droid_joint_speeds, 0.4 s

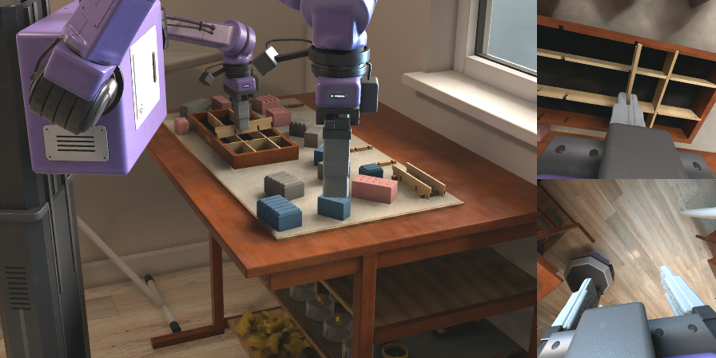R joints 151 0 -42 82 46 -91 -17, 476 -489 319, 0 0 -100, 0 -100 0, 94. L joints 93 130 74 140 -75 -96 68, 248 457 66, 5 3 -100, 47 -88 0, 3. Torso joints 683. Base. Camera 476 -1411 679, -8 92 -37, 100 9 -1

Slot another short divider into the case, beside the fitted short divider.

[0.00, 0.00, 0.00, 0.00, 0.00, 0.00, 0.00, 0.00, -0.03, -0.13, -0.06, -0.12, 0.05, 0.00, 0.01, 1.00, 0.000, 0.000, 0.000, 0.000]
